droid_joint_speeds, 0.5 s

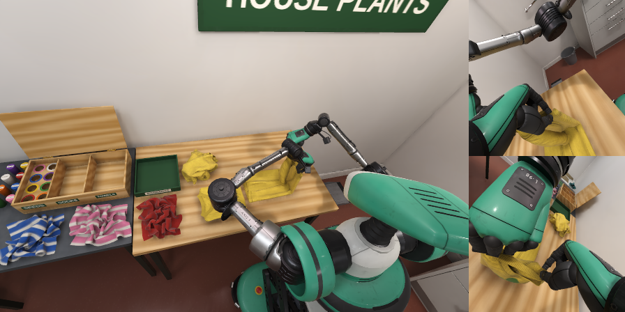R joints 73 26 -46 82 83 -89 -38, 549 -54 183, 0 -3 -100, 11 99 -3, 0, tips 16 39 124, 17 53 125, 7 45 63, -10 43 56, -22 41 51. L joints 90 34 -78 108 93 -61 -11, 430 -51 181, 1 -4 -100, -13 99 -4, 0, tips 14 -40 123, 16 -54 124, 6 -45 62, -10 -43 56, -22 -42 51. Torso joints 232. Base. Camera -41 483 971, 60 -24 -76, -26 -96 10

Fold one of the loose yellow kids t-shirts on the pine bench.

[0.13, -0.34, -0.18, -0.21, -0.16, 0.05, 0.15, 1.00, 0.000, 0.000, 0.000, 0.000, 0.000, 0.000, 0.000, 0.000, 0.000, 0.000, 0.000, 0.000, 0.000, 0.000, 0.000, -0.15, 0.48, 0.12, 0.20, 0.21, 0.07, -0.35, 1.00, 0.000, 0.000, 0.000, 0.000, 0.000, 0.000, 0.000, 0.000, 0.000, 0.000, 0.000, 0.000, 0.000, 0.000, 0.000, 0.001, 0.000, 0.000, 0.000]
